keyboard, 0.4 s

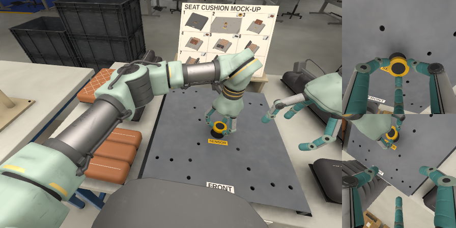R 299 308 254, -29 96 5, 94 29 -15, 100, tips 0 -58 146, 50 29 147, -50 29 147. L 182 438 364, 1 100 2, 67 -2 74, 43, tips 0 28 146, 26 -15 146, -25 -15 146. Base. Head 9 46. Camera 520, 0 72 69, 100 0 0

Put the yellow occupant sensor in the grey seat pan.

R> x1 L> a2 f1 x15
